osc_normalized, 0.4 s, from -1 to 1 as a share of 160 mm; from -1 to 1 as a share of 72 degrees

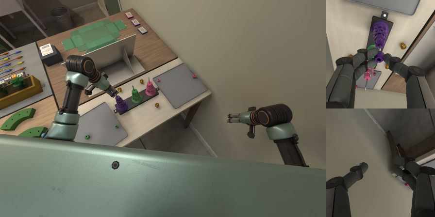R 402 -340 171, 30 0 -95, 0 100 0, 48, tips 0 -33 146, 12 32 146, -12 32 147. L 484 316 200, 17 -12 -98, 60 80 0, 10, tips 0 13 145, 12 -13 146, -12 -14 147. Base. Camera 115 5 815, 43 5 -90, 10 -99 0

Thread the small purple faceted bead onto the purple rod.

[0.000, 0.000, 0.000, 0.000, 0.000, 0.000, 0.23, 0.000, 0.000, 0.000, 0.000, 0.000, 0.000, 0.000, 0.000, 0.000, 0.015, -0.024, -0.004, 0.000, 0.000, 0.008, 1.00, 0.000, 0.000, 0.000, 0.000, 0.000, 0.000, 0.000, 0.000, 0.000, 0.000, 0.000, 0.000]
